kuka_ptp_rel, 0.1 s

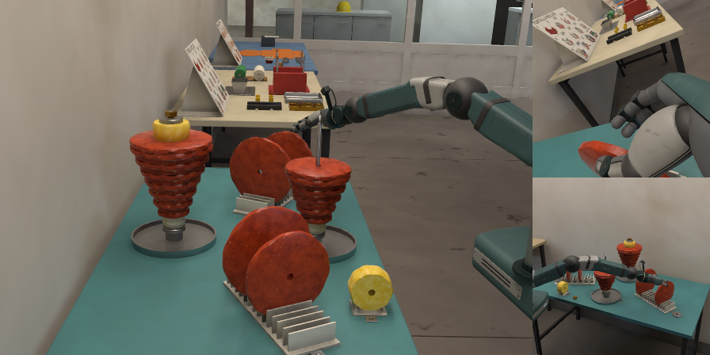R joints -27 60 50 4 78, 824 426 212, 34 83 -45, 90 -42 -10, 35, tips 15 22 124, 21 72 125, 4 72 126. Torso joints 474. Base. Camera -987 856 665, 93 -18 -31, -18 -98 2

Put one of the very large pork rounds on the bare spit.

PTP_REL {A1 -0.01, A2 0.99, A3 0.64, A4 -1.68, A5 0.00}
GRIP(34.7)
